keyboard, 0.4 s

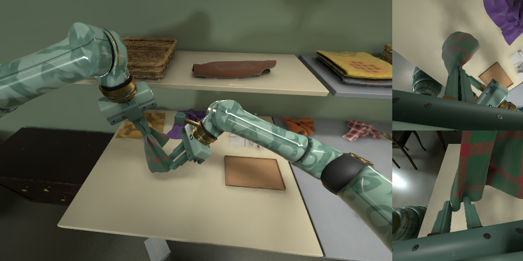R -69 403 260, -68 71 -20, -28 0 96, 23. L -142 303 298, 13 99 7, 86 -15 49, 2. Base. Head 6 46. Camera 1407, 0 72 70, 100 0 0

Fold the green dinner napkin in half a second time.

R> w1 x13 L> x2
